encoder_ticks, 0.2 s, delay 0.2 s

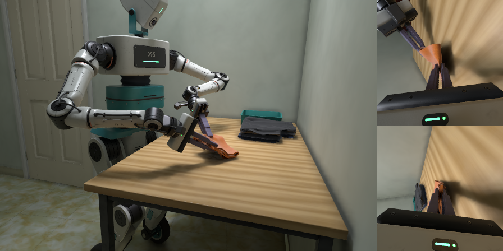R joints 29 43 -44 97 88 -38 -131, 539 -78 837, 42 78 -47, -28 -39 -88, 10. L joints 65 38 -100 126 7 -63 -11, 463 17 845, 68 -40 -61, -53 30 -79, 8. Torso joints 344. Base. Camera 997 -857 1120, -58 79 -22, 80 59 2
2382,2535,1545,3148,3053,1615,555,10,2783,2478,912,3481,2131,1329,1919,8,344,0,0,2048

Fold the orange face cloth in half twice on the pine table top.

2360,2570,1524,3196,2979,1623,617,5,2730,2452,894,3481,2061,1298,1943,4,344,0,0,2048
